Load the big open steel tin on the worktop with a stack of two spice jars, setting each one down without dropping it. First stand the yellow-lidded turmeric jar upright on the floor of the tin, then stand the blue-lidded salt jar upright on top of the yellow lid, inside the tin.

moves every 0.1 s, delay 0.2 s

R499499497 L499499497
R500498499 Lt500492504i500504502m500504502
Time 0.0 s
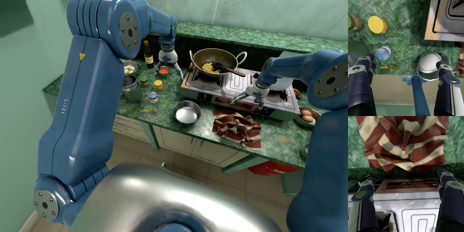C557 R597631351500600500405500531126t500425646i512574647m488574647e573532279 L490609386500600500595500469126t500575645i512426647m488426647e464523309

Lt500462511i500514506m500514506
Lt500429507i500537510m500537510
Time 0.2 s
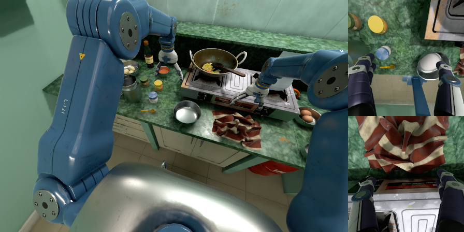C557 R597631351500600500405500531126t500425646i512574647m488574647e573532279 L490609387500600500595500469126t500575645i512426647m488426647e465523309

R499499497 Lt500406490i500558508m500558508
Lt500417476i500548505m500548505
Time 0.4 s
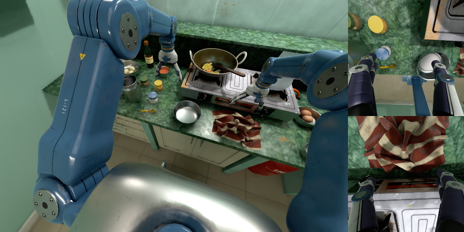C557 R597631351500600500405500531126t500425646i512574647m488574647e573533279 L490609387500600500595500469108t500557653i512432650m488432650e464523309

Li500530501m500530501
Li500512499m500512499
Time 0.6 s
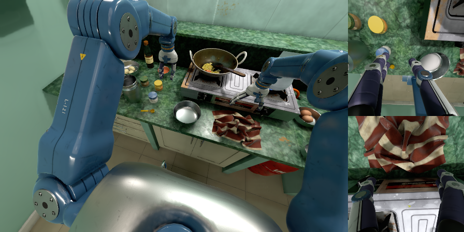C557 R597631351500600500405500531126t500425646i512574647m488574647e573533279 L490609387500600500595500469017t500499652i512465657m488465657e464524309

Lt500484489
Li500511499m500511499
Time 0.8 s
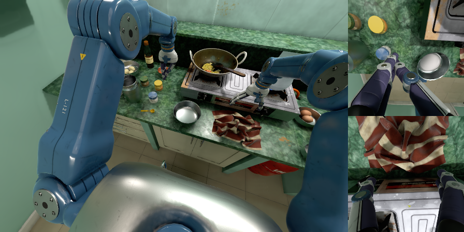C557 R597631351500600500405500531126t500425646i512574647m488574647e573532279 L490609387500600500595500469000t500478643i512474658m488474658e465524309

Lt500509504
Lt500509504
Lt500509504
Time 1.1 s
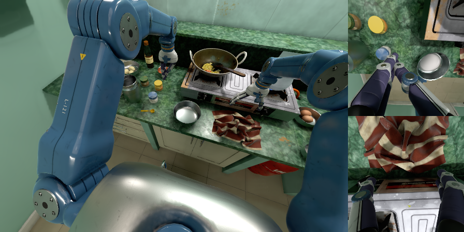C557 R597631351500600500405500531126t500425646i512574647m488574647e573532279 L490609387500600500595500469000t500477643i512474658m488474658e465524309

Lt500512504
Lt500515505
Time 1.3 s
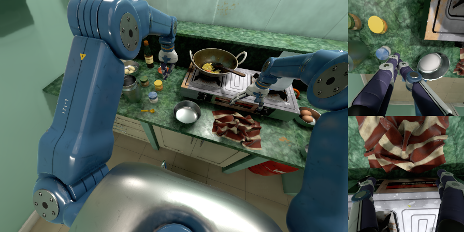C557 R597631351500600500405500531126t500425646i512574647m488574647e573532279 L490609387500600500595500469000t500485647i512480658m488480658e465524309

Lt500516505
Lt500519505
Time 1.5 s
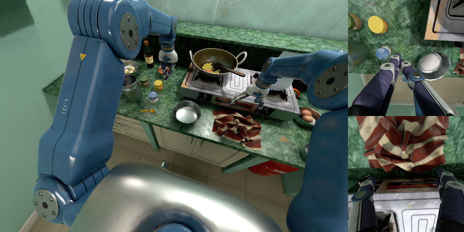C557 R597631351500600500405500531126t500425646i512574647m488574647e573532279 L490609387500600500595500469000t500490648i512482657m488482657e465524309

Lt500520504
Lt500520504
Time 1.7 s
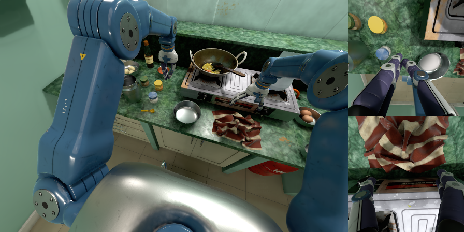C557 R597631351500600500405500531126t500425646i512574647m488574647e573532279 L490609387500600500595500469000t500500652i512484657m488484657e465524309

Lt500522503
Lt500522501
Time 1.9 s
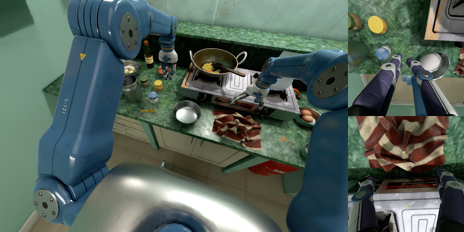C557 R597631351500600500405500531126t500425646i512574647m488574647e573532279 L490609387500600500595500469010t500512654i512485657m488485657e465524309

Lt500520500
Lt500517499
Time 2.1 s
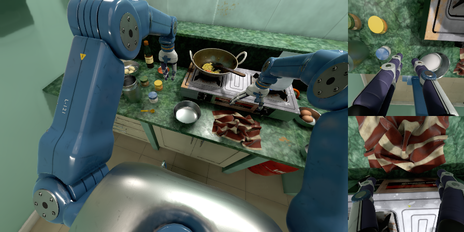C557 R597631351500600500405500531126t500425646i512574647m488574647e573532279 L490609387500600500595500469023t500525656i512485657m488485657e465524309

Lt500518497
Lt500516497
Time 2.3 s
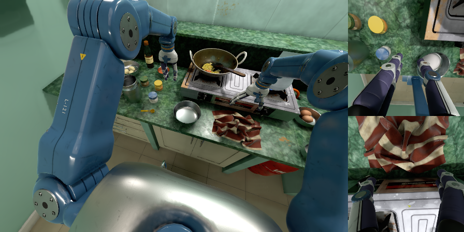C557 R597631351500600500405500531126t500425646i512574647m488574647e573532279 L490609387500600500595500469035t500537656i512485657m488485657e465524309

L499498496t500516496
Lt500518495
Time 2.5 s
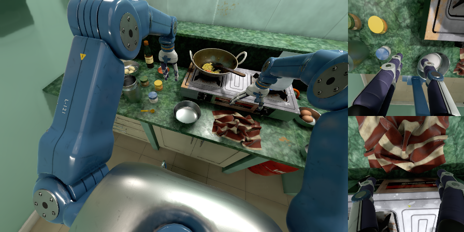C557 R597631351500600500405500531126t500425646i512574647m488574647e573532279 L490609387500600500595500469045t500546655i512485657m488485657e465524309

Lt500519494
Lt500520492
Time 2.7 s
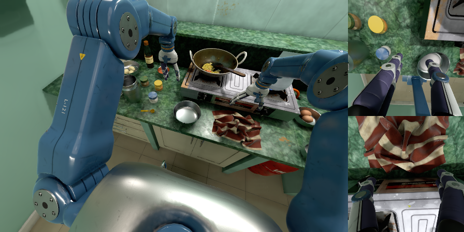C557 R597631351500600500405500531126t500425646i512574647m488574647e573532279 L490608387500600500595500469054t500556653i512485657m488485657e464523309

R499499498 Lt500521490
L497500498501499500500t500517492
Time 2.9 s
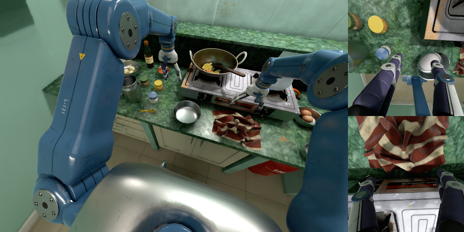C557 R597631351500600500405500531126t500425646i512574647m488574647e573532279 L490608387500600500595500469066t500568649i512485657m488485657e464523309

L491504504502497500500
L484508512503495500500
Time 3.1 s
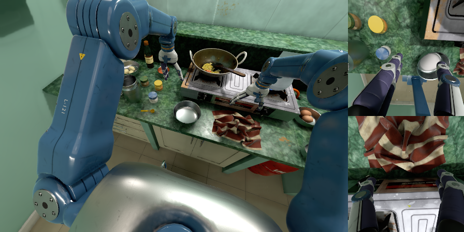C557 R597631352500600500405500531126t500425646i512574647m488574647e573533279 L490608387500600500595500469078t500580644i512485657m488485657e464523309

L475514521504491501500
L470518526505489501500
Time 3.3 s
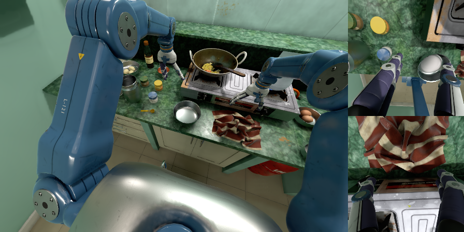C557 R597631352500600500405500531126t500425646i512574647m488574647e573533279 L488610389500600502596501472085t500587640i512485657m488485657e463524309

L467521526505488501500
L466522523505488502500
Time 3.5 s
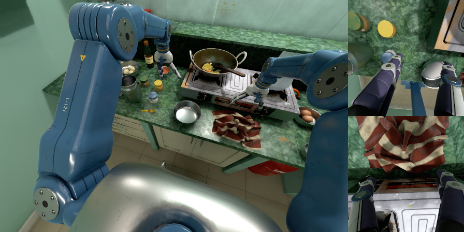C557 R597631352500600500405500531126t500425646i512574647m488574647e573533279 L482613395499600504598502479085t500587640i512485657m488485657e461527312

L468524521505488502500
L470527518504489502500
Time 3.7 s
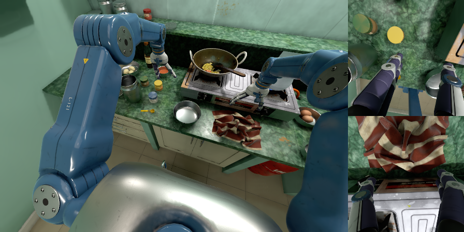C557 R597631351500600500405500531126t500425646i512574647m488574647e573533279 L476618401498600507599503488085t500587640i512485657m488485657e458532316

L476529511503492502500
L482531504501494501500
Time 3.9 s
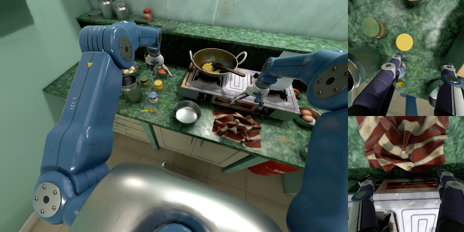C557 R597631352500600500405500531126t500425646i512574647m488574647e573533279 L469624407496599510600504497085t500587640i512485657m488485657e455538320

L489527496
L494521489
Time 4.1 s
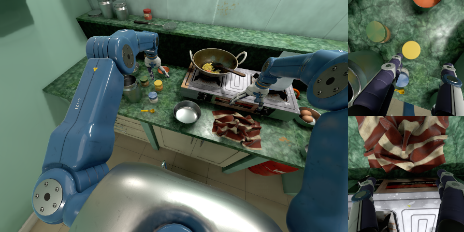C557 R597631351500600500405500531126t500425646i512574647m488574647e573533279 L464629412494599513600505503085t500587640i512485657m488485657e453544323

L497514485
L498509484498500501500
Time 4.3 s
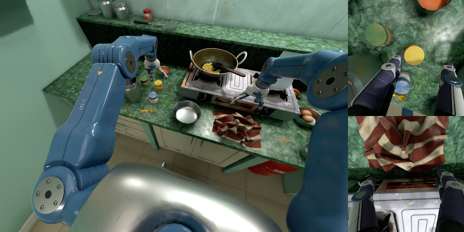C557 R597631351500600500405500531126t500425646i512574647m488574647e573533279 L463634413494599513600505504085t500587640i512485657m488485657e453550324

L497508483
hold
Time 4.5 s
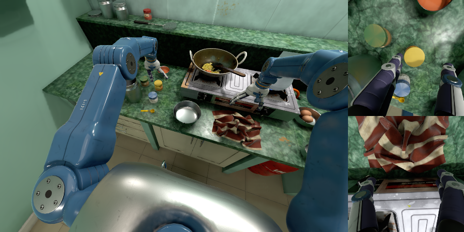C557 R597631352500600500405500531126t500425646i512574647m488574647e573533279 L463634414494599514600505504085t500587640i512485657m488485657e453551325

hold
L497515482t500501499
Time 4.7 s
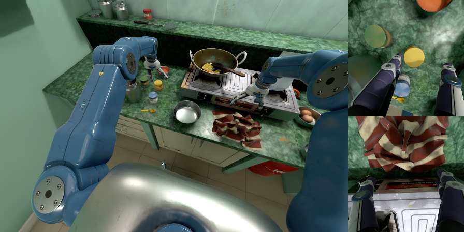C557 R597631352500600500405500531126t500425646i512574647m488574647e573533279 L463634414494599515600505504085t500587640i512485657m488485657e453551325

L497521482
L497524482
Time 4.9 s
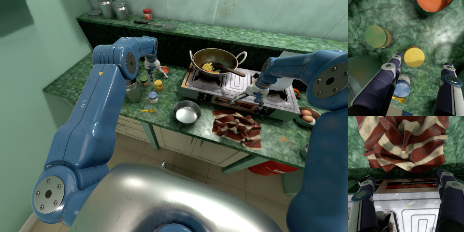C557 R597631351500600500405500531126t500425646i512574647m488574647e573533279 L463634414494599515600505504085t500587640i512485657m488485657e453551325

L496524482
L496523481
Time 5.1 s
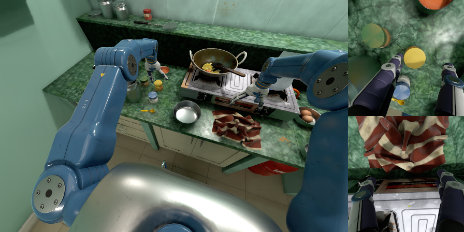C557 R597631352500600500405500531126t500425646i512574647m488574647e573533279 L463637414494599515600505504086t500588639i512485657m488485657e453553325

L496520481t500499501
L497516481
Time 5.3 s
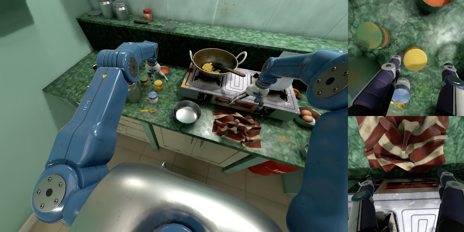C557 R597631351500600500405500531126t500425646i512574647m488574647e573533279 L463641414494599514600505504086t500588639i512485657m488485657e453555325

L497514481t500500501
L497512481t500501499
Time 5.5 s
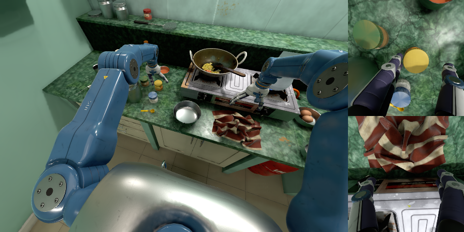C557 R597631351500600500405500531126t500425646i512574647m488574647e573533279 L463643414494599515600505504086t500588639i512485657m488485657e453556326

Lt500501500
Lt500499500
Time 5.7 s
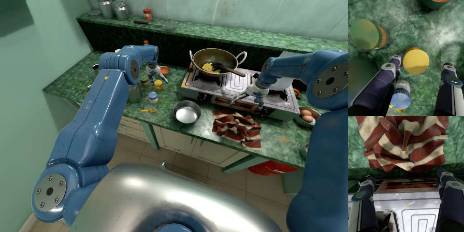C557 R597631352500600500405500531126t500425646i512574647m488574647e573533279 L463644414494599515600505504085t500587640i512485657m488485657e453557326

Lt500500501
Lt500494504
Lt500501499
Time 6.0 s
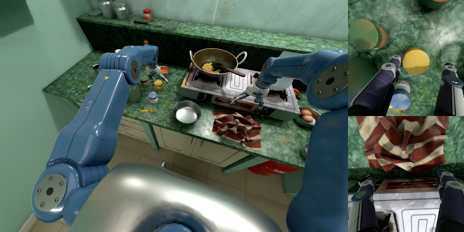C557 R597631351500600500405500531126t500425646i512574647m488574647e573533279 L463644414494599515600505504086t500588639i512485657m488485657e454557326

Lt500498501
Lt500492505
